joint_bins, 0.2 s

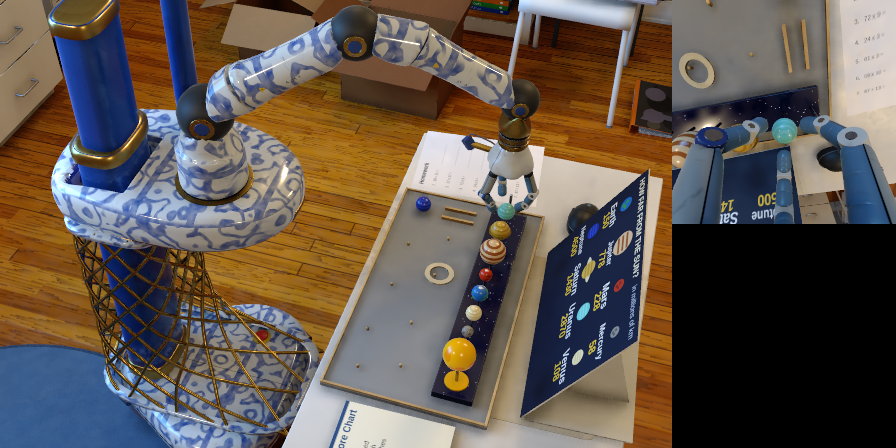R joints -15 51 -2 68 2 60 -35, 650 145 121, -1 1 -100, 67 74 0, 43, tips 0 -29 147, 26 14 147, -25 15 146. Torso joints 518. Camera 782 -1259 1378, -24 68 -69, 95 31 -3

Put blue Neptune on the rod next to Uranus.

121 107 128 163 128 112 136 80 128 128 128 128 128 128 128 128 128 128
